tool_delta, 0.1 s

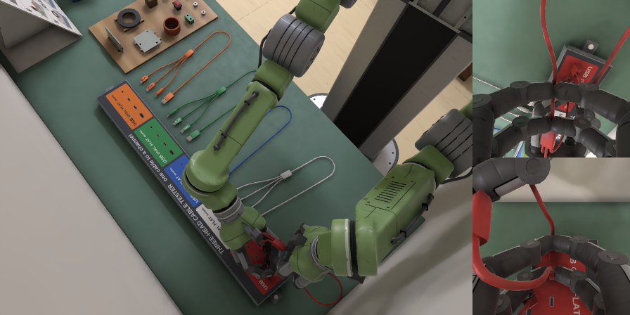R 125 917 107, 54 58 -61, -75 0 -66, 0, tips 18 -3 143, 18 6 144, -18 8 145, -18 -8 146. L 168 846 118, -15 98 8, -51 -1 -86, 0, tips 19 8 131, 18 -4 131, -18 -6 132, -18 7 132. Base. Camera 980, 6 93 36, 100 -6 0

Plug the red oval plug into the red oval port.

R500500501500495500500t500527480i500458466m500456464r500545463 L500500500500500500500t500488492i500517488m500518487r500483488 B500500500
